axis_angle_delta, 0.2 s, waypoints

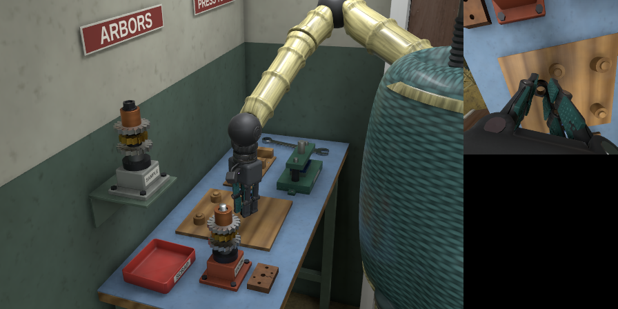R 528 90 85, 2 0 -100, 100 -2 2, 21. Camera -290 872 774, 67 -61 -42, -68 -73 -3

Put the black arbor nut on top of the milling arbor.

position: -0.7 1.2 1.7; rotation: 0.00 0.00 1.00 9.5; gripper: 1.7
